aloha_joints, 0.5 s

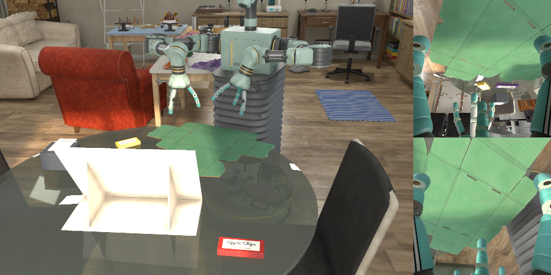R joints 98 28 -92 87 133 -113 -83, 545 -138 158, 0 0 -100, -100 1 0, 142, tips 0 -82 147, 71 41 147, -71 41 147. L joints 100 38 -95 127 103 -78 -2, 444 63 157, 25 -34 -91, 47 86 -19, 142, tips 0 82 147, 71 -41 147, -71 -41 147. Torso joints 264. Base. Camera 2006 712 762, -82 -40 -41, -44 90 -2
[1.742, 0.669, -1.660, 2.221, 1.796, -1.361, -0.041, 1.00, 0.000, 0.082, 0.147, 0.071, -0.041, 0.147, -0.071, -0.041, 0.147, 1.705, 0.489, -1.600, 1.526, 2.329, -1.965, -1.450, 1.00, 0.000, -0.082, 0.147, 0.071, 0.041, 0.147, -0.071, 0.041, 0.147, 0.264, 0.000, 0.000, 0.000]

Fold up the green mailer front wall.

[1.775, 0.632, -1.641, 2.267, 2.156, -1.674, 0.078, 1.00, 0.000, 0.082, 0.147, 0.071, -0.041, 0.147, -0.071, -0.041, 0.147, 1.706, 0.488, -1.600, 1.525, 2.331, -1.966, -1.450, 1.00, 0.000, -0.082, 0.147, 0.071, 0.041, 0.147, -0.071, 0.041, 0.147, 0.263, 0.000, 0.000, 0.000]
